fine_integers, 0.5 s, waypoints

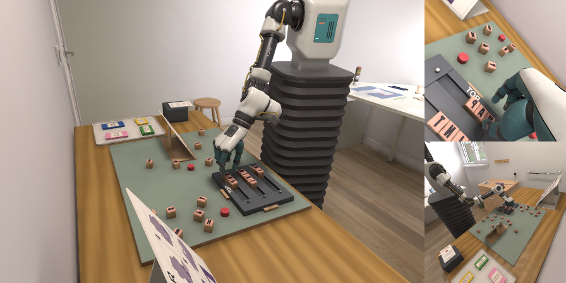R 507 -449 81, 0 0 -100, 57 -82 0, 17, tips 15 25 124, 15 70 126, 7 43 73, -10 41 63, -21 40 56. Base. Camera 1236 -578 534, -89 9 -44, 9 100 2
50729,-44937,8133,-30007,-9301,76,1664,1496,2474,12450,1521,6956,12573,659,4320,7263,-964,4130,6296,-2147,3980,5598,0,0,0

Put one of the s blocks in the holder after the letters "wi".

37159,-50119,7910,-27784,-14634,0,1611,1510,2489,12446,1512,6847,12573,658,4337,7393,-964,4027,6571,-2080,3861,5990,-5,9,2
